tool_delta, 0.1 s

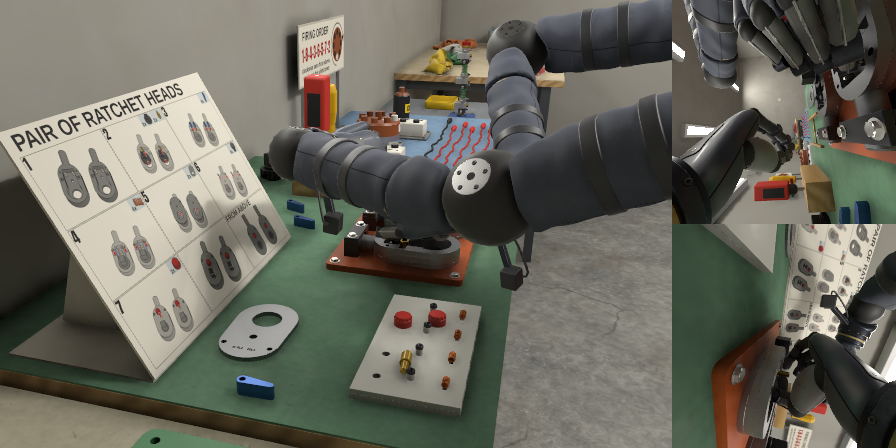R 100 383 927, -24 54 81, -97 -11 -21, 4, tips 17 32 106, 18 59 108, 7 43 69, -10 41 61, -22 40 55. L 37 313 1033, -7 49 87, -94 26 -22, 0, tips 14 -43 124, 24 -51 125, 6 -57 124, -10 -41 61, -22 -40 55. Base. Camera 422, 0 37 93, 100 0 0

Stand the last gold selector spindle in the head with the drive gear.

R500500500500500500499t500501500i500502500m500499503r500499503l500500502 L500500500t501498499i499502499m500500500r500500500l501500501
